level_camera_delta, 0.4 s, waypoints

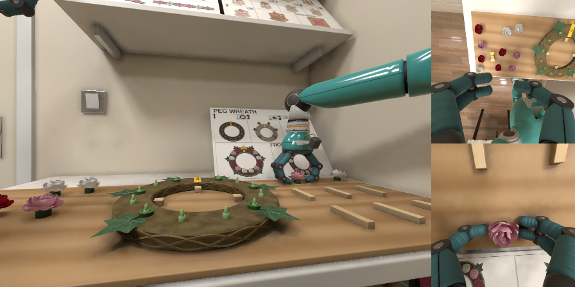R 235 114 466, -1 100 0, -99 -1 -14, 49, tips 0 -34 130, 12 32 131, -12 32 131. L -343 -197 243, 0 100 0, 99 0 16, 32, tips 0 25 130, 12 -24 131, -12 -24 131. Base. Head -9 0. Camera 982, 0 0 100, 100 0 0

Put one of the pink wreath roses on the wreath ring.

R500500500500500500471t500516500i500484500m500485500 L500501500500500500501t500500500i500500500m500500500 B500500500
